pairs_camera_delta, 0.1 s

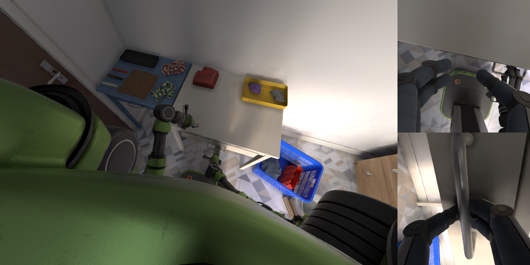R 141 103 965, 30 -76 58, 7 -59 -81, 0, tips 0 -3 140, 12 -4 142, -12 -4 142. L -58 -40 779, 9 15 98, 98 15 -11, 33, tips 0 26 146, 12 -24 147, -12 -24 147. Base. Camera 1610, 0 -39 -92

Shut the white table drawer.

R: position x=+3 y=-18 z=+4 rotation rx=+1.3 ry=-0.1 rz=+0.0 thumb thumb_x=+0 thumb_y=+20 thumb_z=-11 index index_x=+0 index_y=-14 index_z=-9 middle middle_x=+0 middle_y=-14 middle_z=-9 | L: position x=-2 y=-7 z=+0 rotation rx=+0.5 ry=-0.2 rz=-0.3 grip=+1 thumb thumb_x=+0 thumb_y=+1 thumb_z=+1 index index_x=+0 index_y=+0 index_z=+0 middle middle_x=+0 middle_y=+0 middle_z=+0
